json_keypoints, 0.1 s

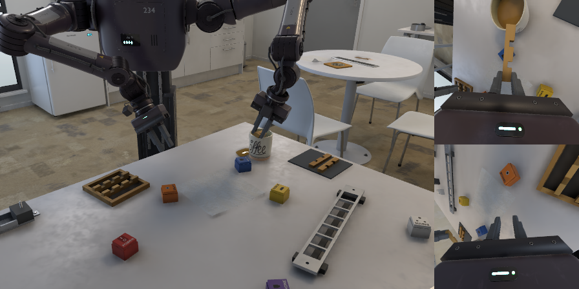R 325 91 116, 32 49 -81, -13 -82 -55, 26. L 304 388 157, -15 -32 -93, 42 83 -36, 19. Base. Camera 1435 242 640, -91 1 -42, 1 100 1
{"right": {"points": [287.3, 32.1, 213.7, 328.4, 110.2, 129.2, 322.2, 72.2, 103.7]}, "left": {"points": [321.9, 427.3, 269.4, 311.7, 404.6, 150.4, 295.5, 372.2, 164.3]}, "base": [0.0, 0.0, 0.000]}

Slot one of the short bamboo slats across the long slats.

{"right": {"points": [267.5, 56.1, 215.0, 314.7, 140.9, 140.7, 314.5, 104.1, 112.9]}, "left": {"points": [332.4, 402.5, 263.3, 324.8, 356.9, 152.2, 317.8, 340.5, 161.2]}}
